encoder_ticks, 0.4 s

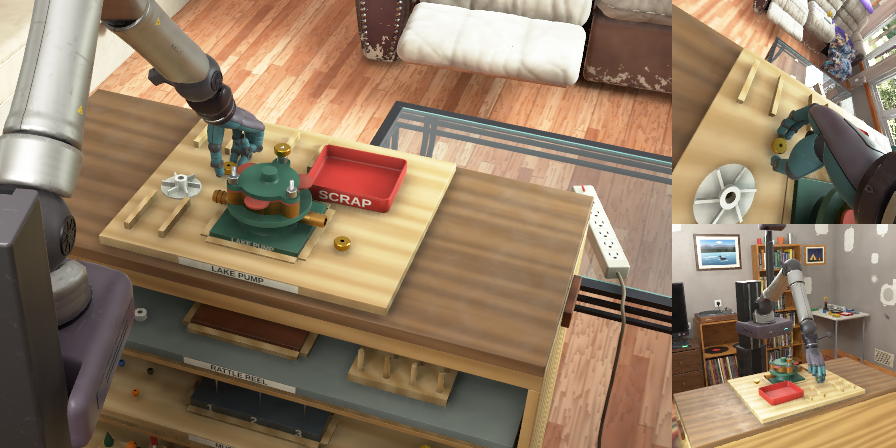R joints 3 51 -15 90 11 9 8, 646 -144 36, -9 4 -100, 88 -46 -10, 35, tips 15 22 124, 24 72 125, 6 72 125, -10 40 66, -21 40 59. Torso joints 786. Camera -941 -430 1107, 80 5 -60, 9 -100 3
2082,2624,1881,3077,2177,2150,2136,35,15,22,124,24,72,125,6,72,125,-10,40,66,-21,40,59,786

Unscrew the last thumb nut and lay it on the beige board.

1826,2672,1552,3034,2262,2370,2515,33,15,24,123,24,71,125,6,70,125,-10,40,65,-22,39,59,786
